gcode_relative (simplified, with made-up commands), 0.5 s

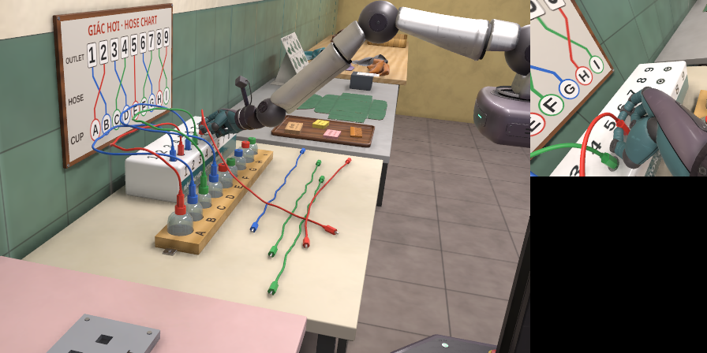R 874 -43 131, 84 29 -46, 32 -95 -2, 2, tips 16 35 106, 18 57 107, 6 45 62, -10 43 55, -23 43 51. Base. Camera 368 1385 566, 19 -92 -35, -97 -23 6

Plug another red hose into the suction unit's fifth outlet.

G91 G1 X-0.3 Y0.1 Z-6.6 A0.0 B0.0 C0.0 S0.0
